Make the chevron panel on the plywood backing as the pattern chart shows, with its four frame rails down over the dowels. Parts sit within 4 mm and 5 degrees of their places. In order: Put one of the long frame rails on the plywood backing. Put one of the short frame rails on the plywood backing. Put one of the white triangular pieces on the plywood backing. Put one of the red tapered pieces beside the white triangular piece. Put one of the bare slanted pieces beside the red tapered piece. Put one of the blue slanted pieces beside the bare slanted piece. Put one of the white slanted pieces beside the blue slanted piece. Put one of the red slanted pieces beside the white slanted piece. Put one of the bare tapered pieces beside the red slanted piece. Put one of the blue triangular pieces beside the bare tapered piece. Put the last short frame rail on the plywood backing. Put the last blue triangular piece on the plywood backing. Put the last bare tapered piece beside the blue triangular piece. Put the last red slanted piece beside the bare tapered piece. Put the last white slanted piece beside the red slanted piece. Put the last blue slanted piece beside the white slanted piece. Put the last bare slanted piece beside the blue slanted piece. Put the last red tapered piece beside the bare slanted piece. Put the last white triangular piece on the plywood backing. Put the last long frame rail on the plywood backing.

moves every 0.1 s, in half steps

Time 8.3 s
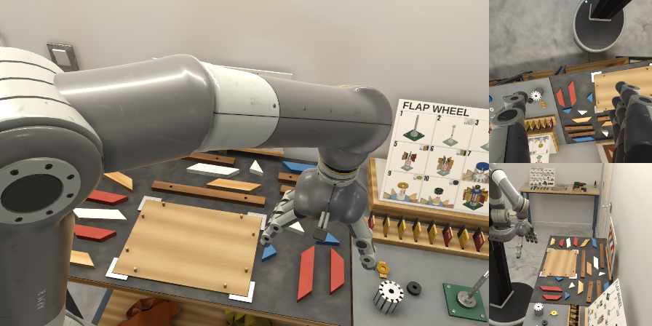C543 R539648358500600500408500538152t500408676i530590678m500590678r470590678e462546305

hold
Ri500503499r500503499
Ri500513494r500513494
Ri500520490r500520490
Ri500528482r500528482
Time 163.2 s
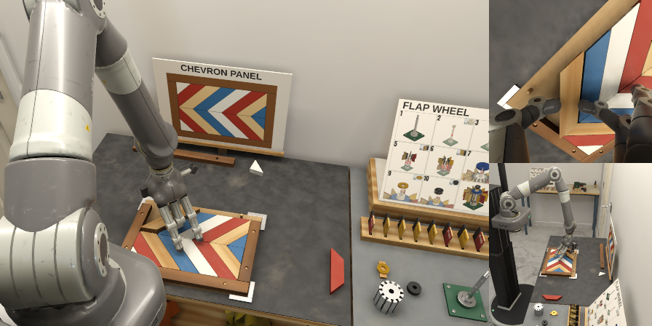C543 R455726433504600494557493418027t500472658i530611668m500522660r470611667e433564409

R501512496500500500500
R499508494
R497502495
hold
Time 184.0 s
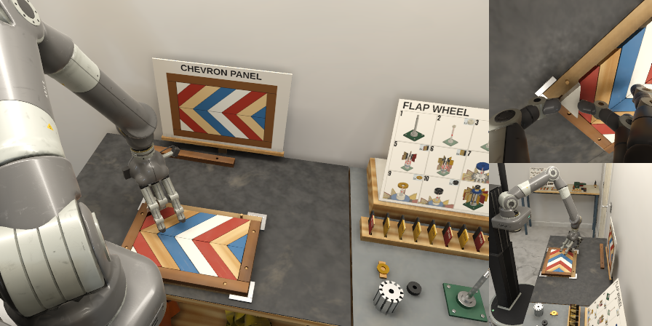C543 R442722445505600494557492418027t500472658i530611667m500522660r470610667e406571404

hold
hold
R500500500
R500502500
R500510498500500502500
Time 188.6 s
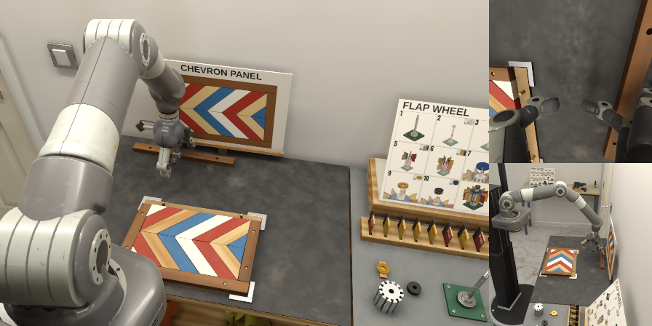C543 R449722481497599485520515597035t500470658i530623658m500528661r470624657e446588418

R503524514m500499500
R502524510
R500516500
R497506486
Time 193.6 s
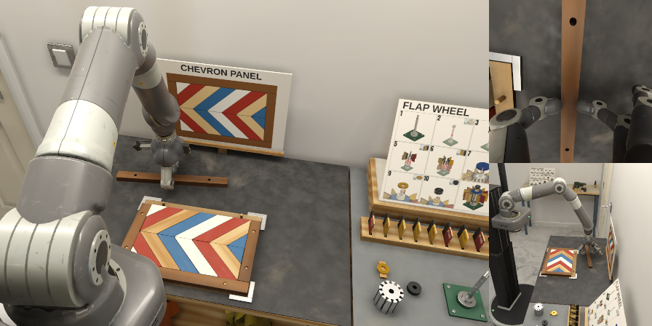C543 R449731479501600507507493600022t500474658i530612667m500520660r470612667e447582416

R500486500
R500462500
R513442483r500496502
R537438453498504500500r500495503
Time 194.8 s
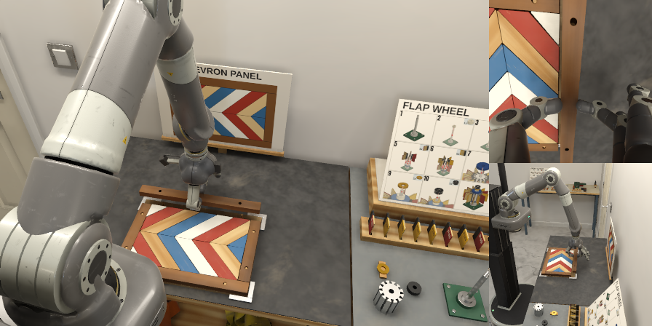C543 R475719447500600504517496598022t500475658i530607671m500519660r470601674e465560404

R507512492498502498500
R502510498
R500506500
hold
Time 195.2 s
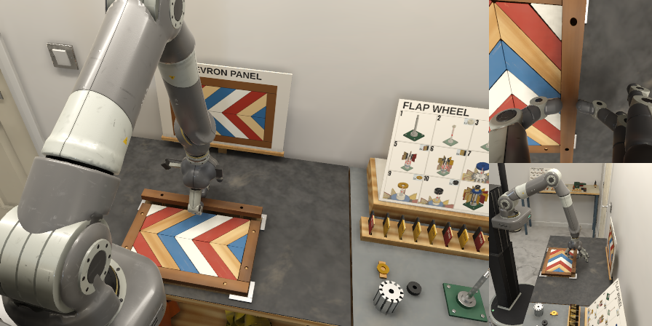C543 R476721445501600503518497598022t500475658i530607671m500519660r470601674e465562405

hold
hold
hold
R500502500
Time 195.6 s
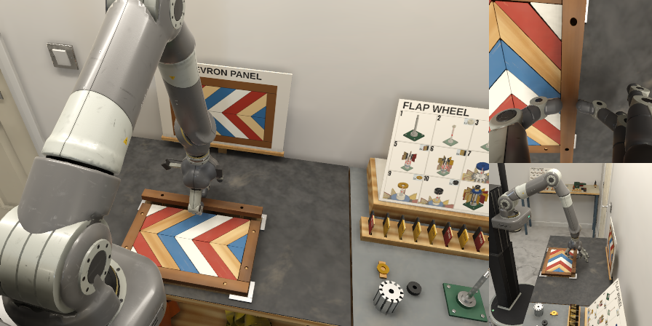C543 R476721446501600503518497598022t500475658i530607671m500519660r470601674e465562405

R500506500
R500510500500498502500
R500510500
R502508500
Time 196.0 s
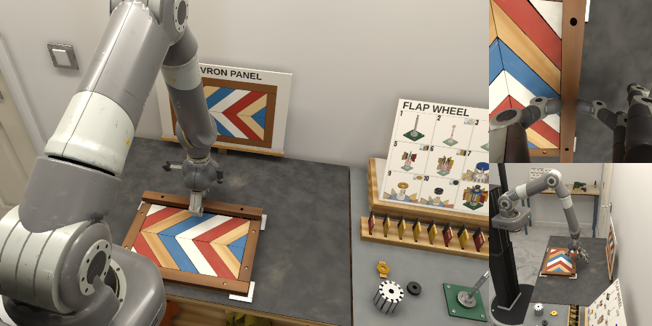C543 R476723446500600503517497598022t500475658i530607671m500519660r470601674e467563406

R500506500
R498504500
R496502499
R500500498
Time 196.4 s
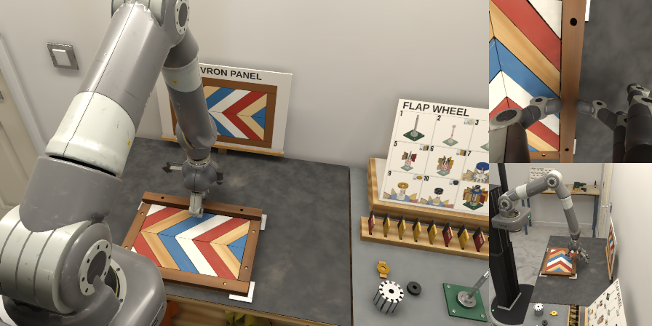C543 R476724446500600503517497598022t500475658i530607671m500519660r470601674e467564406

R502500498
hold
R498502500498500500500
R498506500
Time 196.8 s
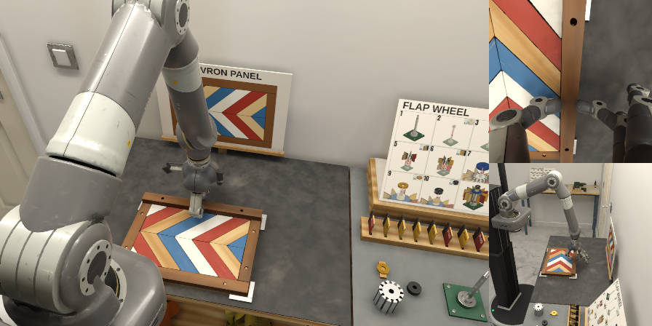C543 R476725445500600503517497598022t500475658i530607671m500519660r470601674e467565406

R500508500
R500510500
R500510500
R500506500
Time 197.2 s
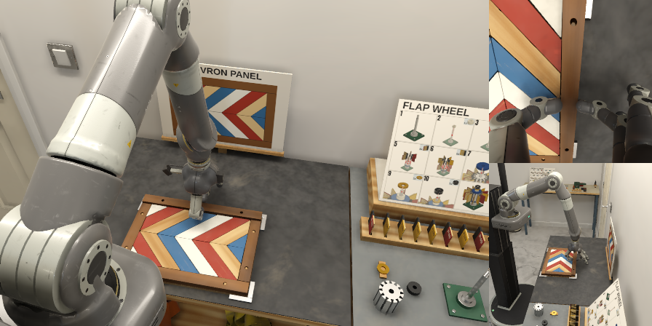C543 R476727445500600502517498598022t500475658i530607671m500519660r470601674e467567407

hold
hold
Rt500502499m500497499
Rt500501500m500499500
Rt500499500m500501500
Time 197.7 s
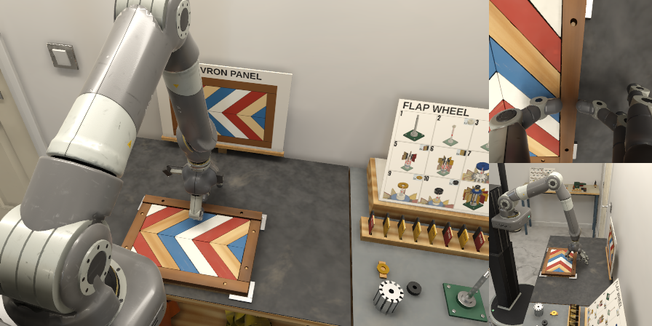C543 R476727445500600502517498598022t500475658i530607671m500520660r470601674e467567407

Rt500497500m500503500
Rt500494500i500503498m500507500r500504498
Rt500489500i500510493m500513500r500514491
Rt500492500i500511492r500516490
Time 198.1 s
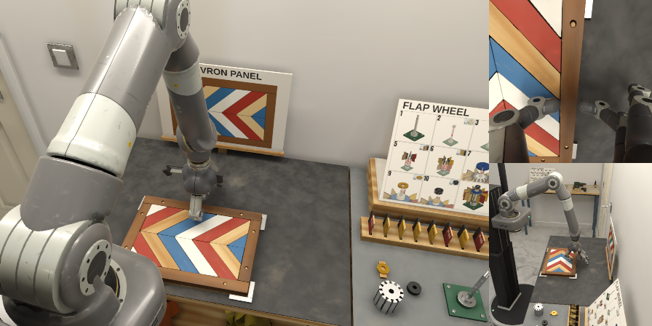C543 R476727445500600502517498598033t500470658i530610669m500526660r470605672e467567407

Ri500513490r500514490
Ri500508494r500511491
Ri500507494
R500490500r500509492
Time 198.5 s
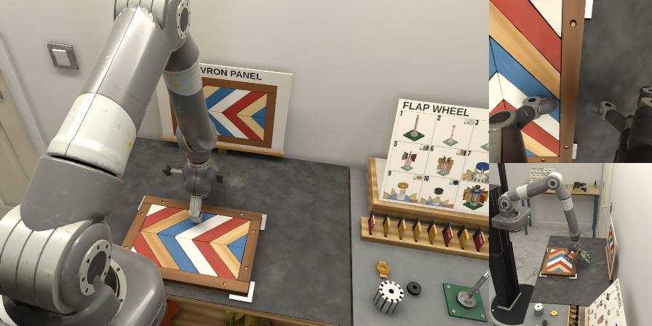C543 R476727445500600502517498598045t500465657i530622660m500533660r470617664e467567407

R500466500r500509492
R500438498i500501499
R497412497r500505496
R494394493r500504496
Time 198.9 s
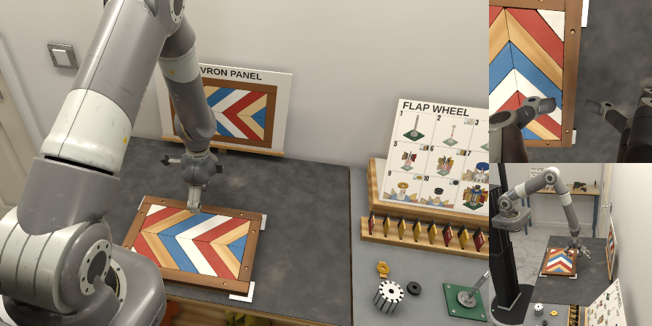C543 R476714445500600503517497598045t500464658i530624658m500533660r470623659e465556402

R489388488r500502498
R481388478i500502498
R467396462
R454416447496500501500
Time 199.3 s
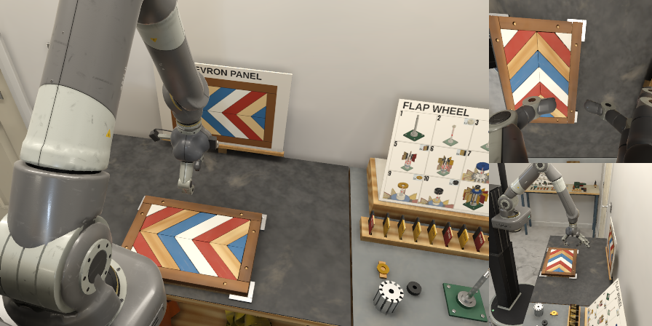C543 R472693441500600503517497598045t500464658i530623659m500533660r470625657e459537386

R437452428
R430482421496500501500i500503497
R435498424496500501500
R448506438496500501500
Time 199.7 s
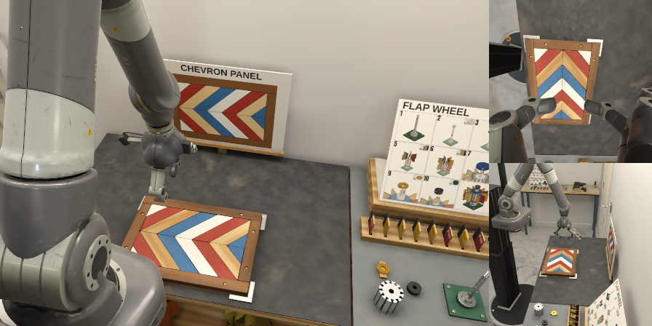C543 R459683426500600502517498598045t500464658i530623659m500533660r470625657e451527375

R465512460
R481514479
R494512491
R500508498
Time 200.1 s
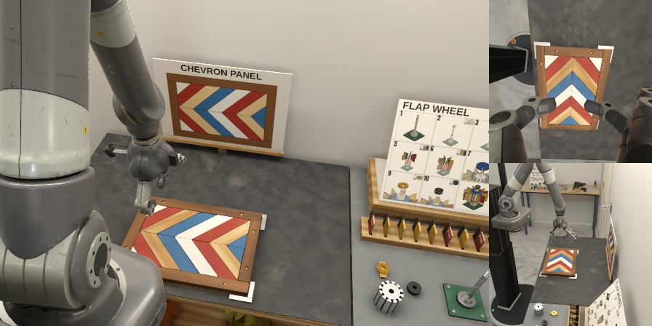C543 R452686418500600500517500598045t500464658i530622659m500533660r470625657e448527375

R500504500
hold
hold
hold
Rt500496505i500500499m500505504r500497503
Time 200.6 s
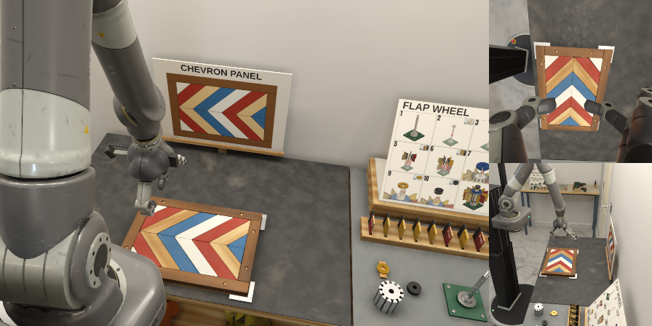C543 R452686418500600500517500598046t500464658i530622659m500533660r470625657e449528376

Rt500484515i500492506m500520515r500487510
Rt500459520i500481513m500541519r500477516
Rt500449514i500475515m500544514r500470518
Rt500463506i500481509m500536503r500477512
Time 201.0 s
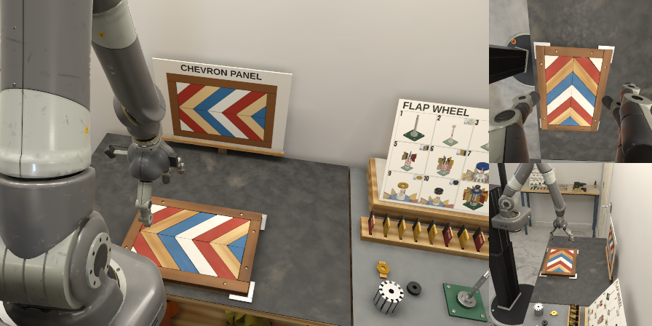C543 R452687418500600500517500598116t500431678i530601675m500571680r470604671e449528376

Ri500491503m500519499
Rt500491497m500509498
Ri500500499r500498501
hold
